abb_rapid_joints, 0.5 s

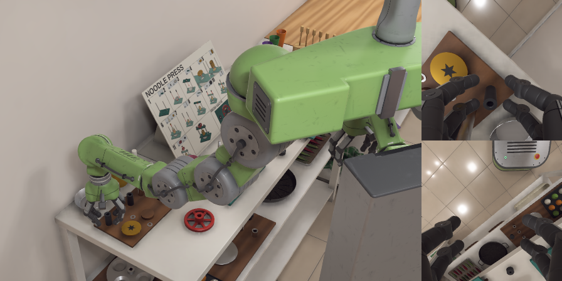R joints 9 -37 68 83 64 -153 -35, 389 -243 212, 0 0 -100, 0 100 0, 79, tips 18 -48 146, 18 48 147, -18 48 147, -18 -48 147. L joints 31 26 13 44 149 102 17, 518 460 54, 0 -1 -100, 18 98 -1, 32, tips 18 24 147, 18 -24 147, -18 -24 147, -18 24 147. Torso joints 842. Base. Camera -631 543 1216, 74 -26 -62, -32 -95 1
T_ROB_R: MoveAbsJ [8.6,-36.6,68.1,83.2,64.2,-152.8,-34.5], vmax, fine, tool0;
T_ROB_R: g_MoveTo 79.3;
T_ROB_R: Set_thumb [18.4,-47.8,146.3];
T_ROB_R: Set_index [18.4,47.6,146.8];
T_ROB_R: Set_middle [-18.4,47.6,146.8];
T_ROB_R: Set_ring [-18.4,-47.6,146.8];
T_ROB_L: MoveAbsJ [31.1,26.5,13.5,44.4,148.5,102.0,16.8], vmax, fine, tool0;
T_ROB_L: g_MoveTo 31.9;
T_ROB_L: Set_thumb [18.4,24.0,146.6];
T_ROB_L: Set_index [18.4,-23.9,146.5];
T_ROB_L: Set_middle [-18.4,-23.9,146.5];
T_ROB_L: Set_ring [-18.4,23.9,146.8];
Set_torso [842.2];
Set_base [0.0,0.0,0.0];

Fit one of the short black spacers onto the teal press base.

T_ROB_R: g_MoveTo 79.7;
T_ROB_R: Set_index [18.4,47.6,146.6];
T_ROB_R: Set_middle [-18.4,47.6,146.6];
T_ROB_R: Set_ring [-18.4,-47.6,146.6];
T_ROB_L: MoveAbsJ [31.1,26.8,12.6,43.9,149.2,100.4,17.5], vmax, fine, tool0;
T_ROB_L: g_MoveTo 31.8;
T_ROB_L: Set_thumb [18.4,23.7,146.6];
T_ROB_L: Set_index [18.4,-23.8,147.0];
T_ROB_L: Set_middle [-18.4,-23.8,147.0];
T_ROB_L: Set_ring [-18.4,23.9,147.0];
